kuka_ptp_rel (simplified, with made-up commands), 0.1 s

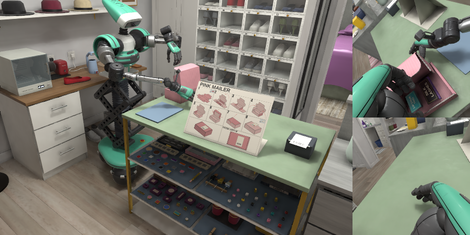R joints 74 40 -82 75 73 -21 66, 679 -86 914, 14 75 -65, 98 -19 -1, 96, tips 15 -12 123, 21 106 124, 4 106 125, -13 107 122, -28 104 102. L joints 93 23 -65 104 66 -99 57, 467 -15 1105, -12 4 -99, -95 28 13, 44, tips 15 -17 124, 21 -76 125, 4 -76 125, -12 -77 121, -28 -79 109. Torso joints 262. Base. Camera 1365 -1676 1594, -41 80 -44, 88 47 3

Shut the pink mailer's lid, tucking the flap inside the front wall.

R: PTP_REL {A1 -0.04, A2 -0.05, A3 -0.02, A4 -0.10, A5 0.09, A6 0.05, A7 -0.11}
L: PTP_REL {A1 0.46, A2 -0.93, A3 -0.47, A4 -2.62, A5 0.28, A6 0.65, A7 -1.80}
